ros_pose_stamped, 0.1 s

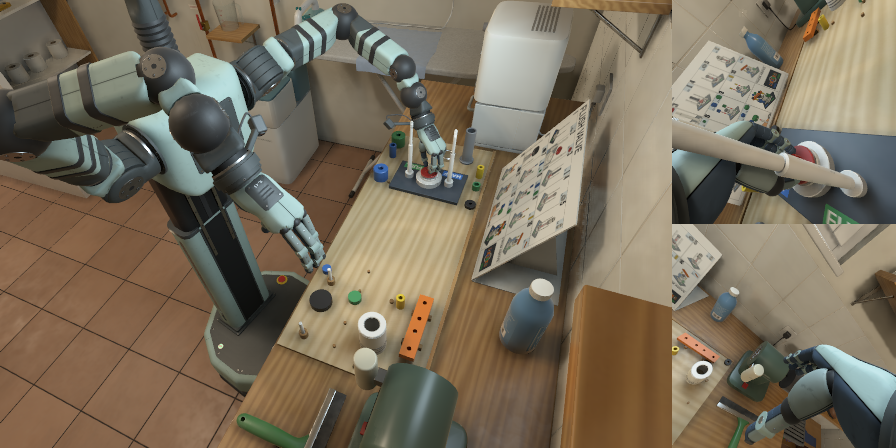R 538 -187 418, 0 0 -100, 100 0 0, 81, tips 13 -10 103, 18 89 104, 3 90 105, -11 90 102. L 465 411 73, 1 0 -100, -92 39 -1, 16, tips 12 -25 104, 21 -54 105, 4 -53 106, -8 -36 47. Base. Camera 852 -433 883, -45 49 -75, 80 59 -9
right_pose: {position: {x: 0.5379, y: -0.1875, z: 0.4176}, orientation: {x: -0.707, y: -0.707, z: 0.001, w: 0.000}}
right_gripper: {position: 0.0806}
right_thumb: {thumb_x: 0.0125, thumb_y: -0.0103, thumb_z: 0.1033}
right_index: {index_x: 0.0178, index_y: 0.0890, index_z: 0.1043}
right_middle: {middle_x: 0.0033, middle_y: 0.0896, middle_z: 0.1053}
right_ring: {ring_x: -0.0106, ring_y: 0.0899, ring_z: 0.1022}
left_pose: {position: {x: 0.4651, y: 0.4112, z: 0.0728}, orientation: {x: -0.553, y: 0.833, z: -0.002, w: 0.005}}
left_gripper: {position: 0.0160}
left_thumb: {thumb_x: 0.0117, thumb_y: -0.0247, thumb_z: 0.1040}
left_index: {index_x: 0.0206, index_y: -0.0539, index_z: 0.1054}
left_middle: {middle_x: 0.0044, middle_y: -0.0528, middle_z: 0.1058}
left_ring: {ring_x: -0.0084, ring_y: -0.0359, ring_z: 0.0469}
base: {forward: 0.0000, left: 0.0000, turn_left: 0.000}

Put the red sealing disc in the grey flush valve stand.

right_pose: {position: {x: 0.5376, y: -0.1876, z: 0.4178}, orientation: {x: -0.707, y: -0.707, z: 0.000, w: 0.000}}
left_pose: {position: {x: 0.4601, y: 0.4184, z: 0.0915}, orientation: {x: -0.567, y: 0.824, z: -0.002, w: 0.004}}
left_gripper: {position: 0.0213}
left_thumb: {thumb_x: 0.0117, thumb_y: -0.0197, thumb_z: 0.1040}
left_index: {index_x: 0.0206, index_y: -0.0579, index_z: 0.1044}
left_middle: {middle_x: 0.0044, middle_y: -0.0568, middle_z: 0.1048}
left_ring: {ring_x: -0.0084, ring_y: -0.0359, ring_z: 0.0468}
base: {forward: -0.0001, left: -0.0001, turn_left: 0.000}
